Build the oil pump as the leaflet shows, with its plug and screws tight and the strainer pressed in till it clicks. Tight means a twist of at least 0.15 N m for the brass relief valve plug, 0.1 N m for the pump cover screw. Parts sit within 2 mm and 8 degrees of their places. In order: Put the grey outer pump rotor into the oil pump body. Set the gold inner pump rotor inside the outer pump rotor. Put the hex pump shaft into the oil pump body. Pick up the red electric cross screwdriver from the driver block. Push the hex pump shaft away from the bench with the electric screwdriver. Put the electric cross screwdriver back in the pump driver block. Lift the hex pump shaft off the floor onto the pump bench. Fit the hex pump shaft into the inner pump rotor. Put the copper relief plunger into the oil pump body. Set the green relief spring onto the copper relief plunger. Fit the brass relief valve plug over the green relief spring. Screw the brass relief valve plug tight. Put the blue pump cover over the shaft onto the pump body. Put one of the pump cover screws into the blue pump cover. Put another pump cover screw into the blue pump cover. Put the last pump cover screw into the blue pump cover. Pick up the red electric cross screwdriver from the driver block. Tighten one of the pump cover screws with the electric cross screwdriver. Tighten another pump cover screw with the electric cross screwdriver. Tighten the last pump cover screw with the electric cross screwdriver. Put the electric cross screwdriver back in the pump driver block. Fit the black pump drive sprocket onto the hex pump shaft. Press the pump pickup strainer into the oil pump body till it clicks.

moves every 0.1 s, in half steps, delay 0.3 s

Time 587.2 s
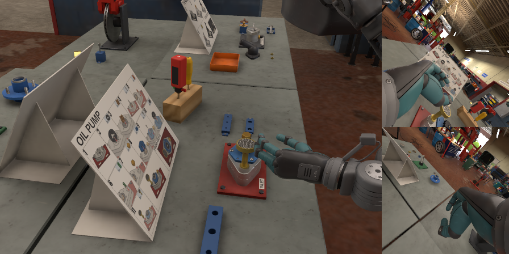C532 R480574639500600500402500482013t517527607i517567608m506543574r490541566e566572690 L546616415467508594594504533032t515477624i524430625m507430625r490460566e646601441

done
